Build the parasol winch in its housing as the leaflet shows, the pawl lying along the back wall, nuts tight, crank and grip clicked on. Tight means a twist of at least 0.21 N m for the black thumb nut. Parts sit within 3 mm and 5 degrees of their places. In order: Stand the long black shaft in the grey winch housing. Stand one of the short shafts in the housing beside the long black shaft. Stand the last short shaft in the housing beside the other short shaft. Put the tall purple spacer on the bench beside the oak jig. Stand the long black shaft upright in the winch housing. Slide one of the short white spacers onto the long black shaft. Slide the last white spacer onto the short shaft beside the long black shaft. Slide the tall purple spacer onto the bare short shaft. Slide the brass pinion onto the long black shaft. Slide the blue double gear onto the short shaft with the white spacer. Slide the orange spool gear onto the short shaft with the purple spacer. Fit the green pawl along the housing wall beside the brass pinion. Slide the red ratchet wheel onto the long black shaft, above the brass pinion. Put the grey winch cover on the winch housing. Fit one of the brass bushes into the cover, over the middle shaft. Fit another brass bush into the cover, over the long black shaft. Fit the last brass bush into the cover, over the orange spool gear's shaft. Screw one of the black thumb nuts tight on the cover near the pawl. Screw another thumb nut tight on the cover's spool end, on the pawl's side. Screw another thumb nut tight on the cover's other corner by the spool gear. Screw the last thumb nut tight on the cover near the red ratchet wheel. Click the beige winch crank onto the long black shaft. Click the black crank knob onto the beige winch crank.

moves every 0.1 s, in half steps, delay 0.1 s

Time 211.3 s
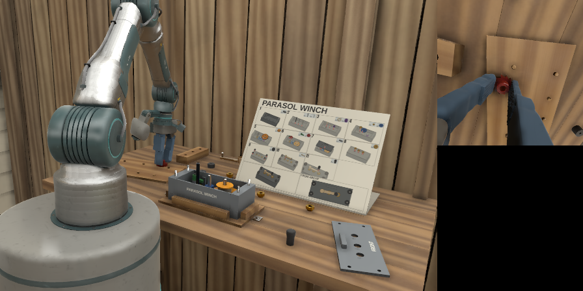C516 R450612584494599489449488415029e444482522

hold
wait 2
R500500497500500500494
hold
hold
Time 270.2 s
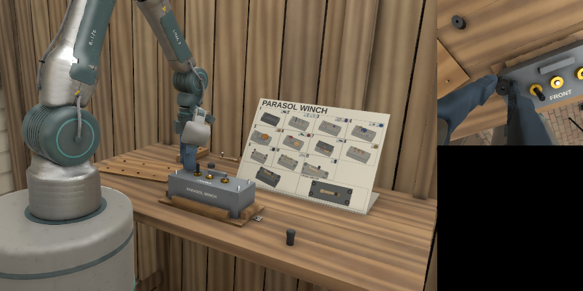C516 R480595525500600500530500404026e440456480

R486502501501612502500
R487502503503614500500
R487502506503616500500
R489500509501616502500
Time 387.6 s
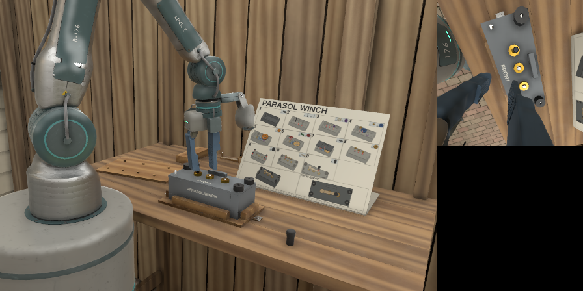C516 R494585501507600503587493549037e434452465

R396502550500430503500
R396506550500434503500
R396510550498438504500
R398514549501444504500
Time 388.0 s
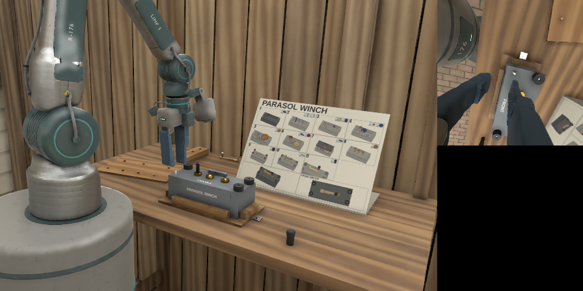C516 R472586512504600503550496586037e426451464

R397518547501450504500
R398522546500454503500
R397526544500456503500
R397526544501458504500
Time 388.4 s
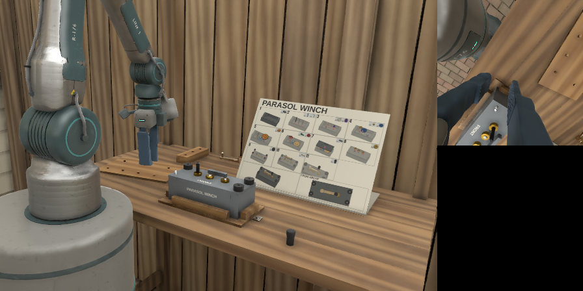C516 R451590523502600502513498599037e424451468

R399526543501458504500
R400526545500458503500
R400526545500458503500
R398526546500460503500
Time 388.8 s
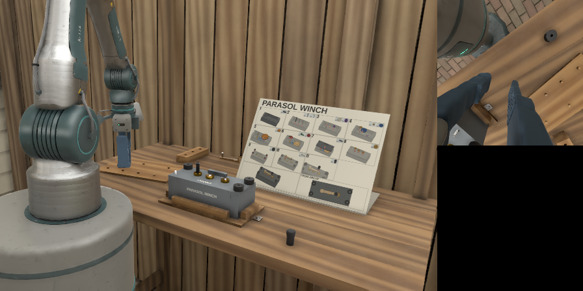C516 R430596532501600501482499598037e421453478

R399528543500460503500
R400526542500460503500
R409524540500462503500
R422520534500468503500
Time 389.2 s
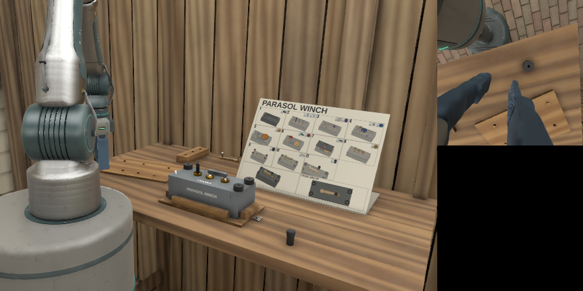C516 R408602542501600500453501588037e413457491

R444514522501478504500
R466508512501488504500
R485502504501494502500
R496500501
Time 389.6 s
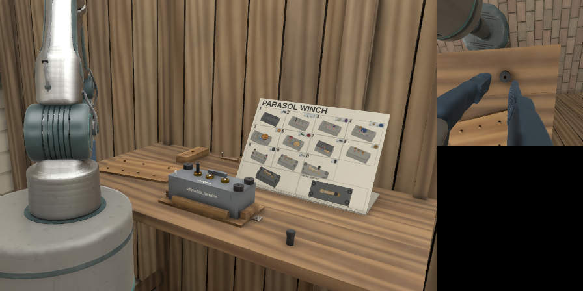C516 R396605547501600500438501578037e407460498

hold
hold
hold
hold
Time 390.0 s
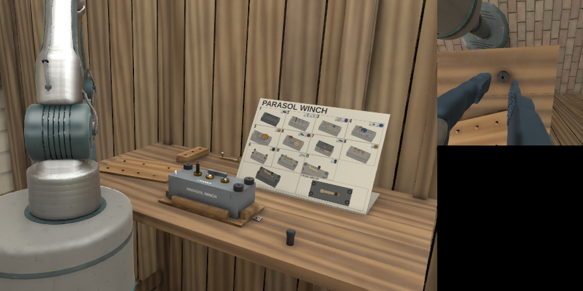C516 R395606548500600500437500578037e407460498

R502496496
hold
R502498496
hold
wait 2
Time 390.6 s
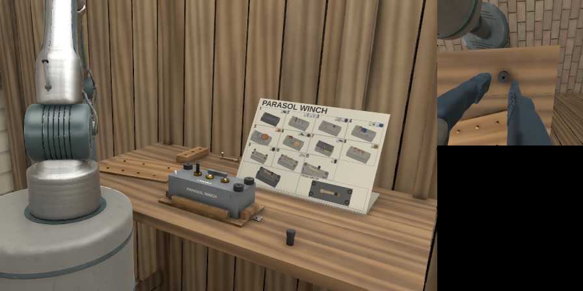C516 R396606547500600500437500578037e407460498

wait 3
R499508496
R497522493
R495536494
R496540495
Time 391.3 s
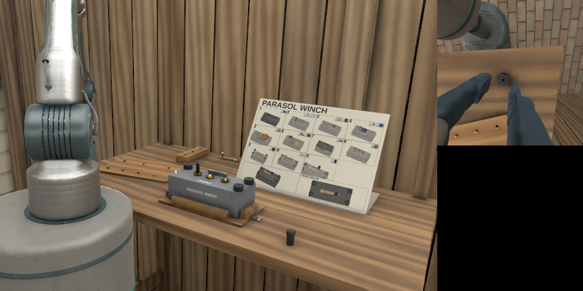C516 R395609547500600500437500578037e406461500

R499534496
R499522496
R500508497
R500500497
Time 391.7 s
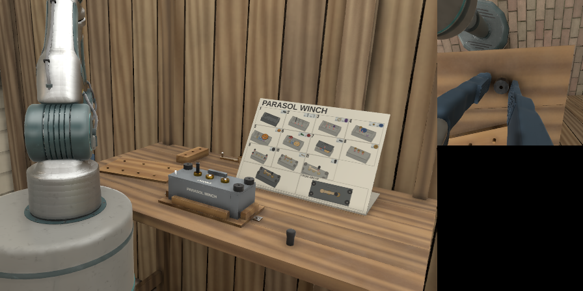C516 R395616547500600500437500578037e404465507

hold
R500498497500500500483
hold
hold
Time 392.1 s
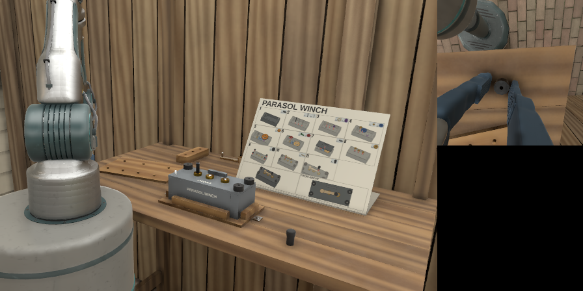C516 R395616546500600500437500578029e404465507

hold
hold
R499498498501500502493
hold
R500498497500500500500
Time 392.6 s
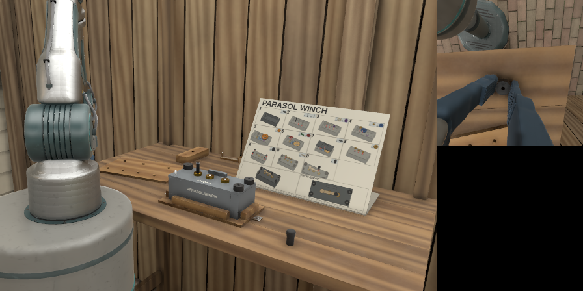C516 R395616547500600500437500578026e405465507

hold
hold
R500486497500498500500
R506476495500492500500
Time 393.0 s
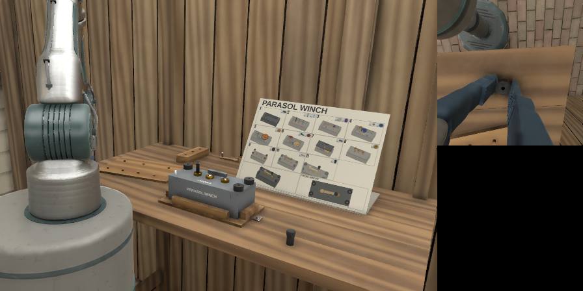C516 R395616547500600500437500578026e405465507

R527476489500470500500
R547480482500446500500
R561482477500432500500
R567482475502426499500
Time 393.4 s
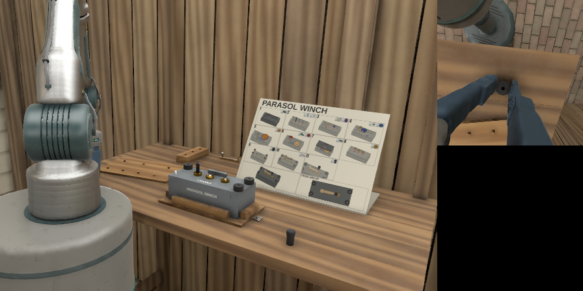C516 R400612545500600500421500562026e408462502

R568484473500424497500
R567482475500422497500
R568482473500422497500
R569480470500422497500
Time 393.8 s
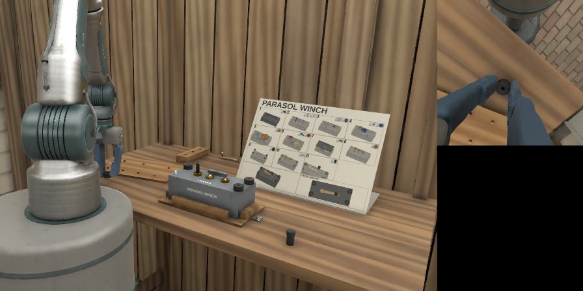C516 R414609540499600500400499510026e416459496

R567480469500422497500
R566478467497422497500
R568476463497424497500
R568474463500424497500
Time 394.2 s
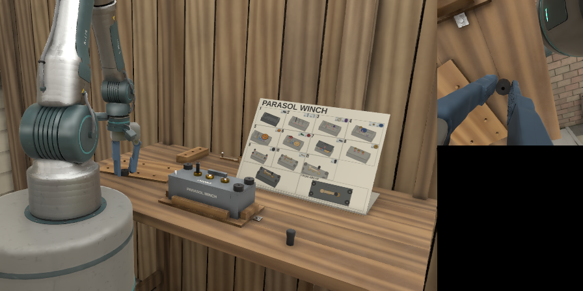C516 R429605534499600500412499453026e423456489

R568474460500422497500
R569472458499422496500
R570472456499422496500
R569470455497422497500
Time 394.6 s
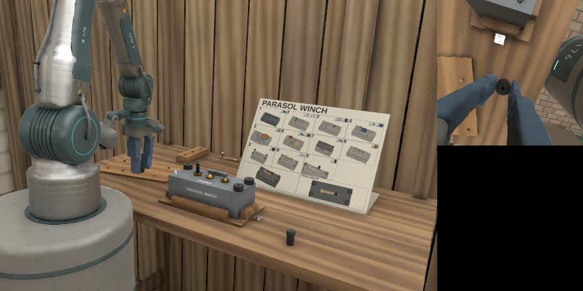C516 R444599526499600501452500412026e426453479

R569470455497424497500
R566468455499424496500
R563470457499426496500
R558474461497434497500
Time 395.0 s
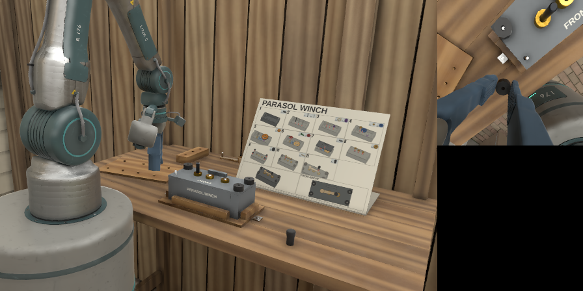C516 R458593516499600501508501400026e427452469

R544480472497452497500
R526486482499470498500
R511492491499486498500
hold
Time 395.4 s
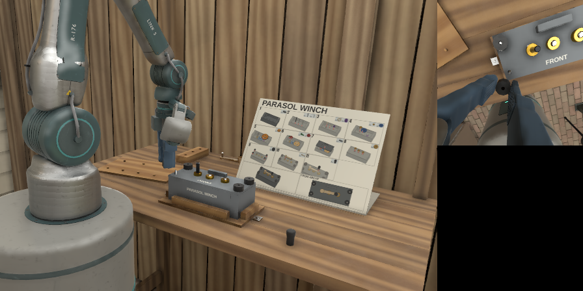C516 R468589510499600500544501410026e427451465

hold
R499498498
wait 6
R497498500
hold
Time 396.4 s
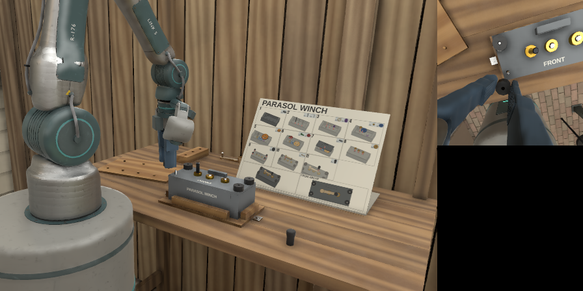C516 R468589510500600500546500411026e427451465

hold
hold
R510502502
R519508505
